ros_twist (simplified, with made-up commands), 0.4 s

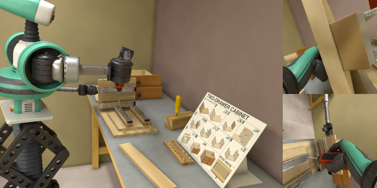R 512 110 240, 38 15 -91, -44 90 -3, 36, tips 16 19 125, 21 70 126, 4 70 125, -12 69 122, -28 64 109. L 581 277 87, 69 -32 -65, -72 -15 -68, 10, tips 17 -29 106, 18 -65 108, 7 -44 74, -10 -40 66, -21 -39 60. Base. Camera -214 -1255 646, 52 80 -30, 84 -53 5

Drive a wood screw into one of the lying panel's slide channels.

right_twist: {linear: {x: -0.004, y: -0.007, z: -0.016}, angular: {x: 0.00, y: 0.00, z: 0.00}}
right_gripper: {position: 0.021}
right_thumb: {thumb_x: -0.003, thumb_y: 0.000, thumb_z: -0.002}
right_index: {index_x: 0.000, index_y: 0.000, index_z: 0.000}
right_middle: {middle_x: 0.000, middle_y: 0.000, middle_z: 0.000}
right_ring: {ring_x: 0.000, ring_y: 0.000, ring_z: 0.000}
right_little: {little_x: 0.000, little_y: 0.000, little_z: 0.000}
left_twist: {linear: {x: 0.000, y: 0.000, z: 0.000}, angular: {x: 0.00, y: 0.00, z: 0.00}}
left_gripper: {position: 0.010}
left_thumb: {thumb_x: 0.000, thumb_y: 0.000, thumb_z: 0.000}
left_index: {index_x: 0.000, index_y: 0.000, index_z: 0.000}
left_middle: {middle_x: 0.000, middle_y: 0.000, middle_z: 0.000}
left_ring: {ring_x: 0.000, ring_y: 0.000, ring_z: 0.000}
left_little: {little_x: 0.000, little_y: 0.000, little_z: 0.000}
cmd_vel: {linear: {x: 0.000, y: 0.000}, angular: {z: 0.000}}
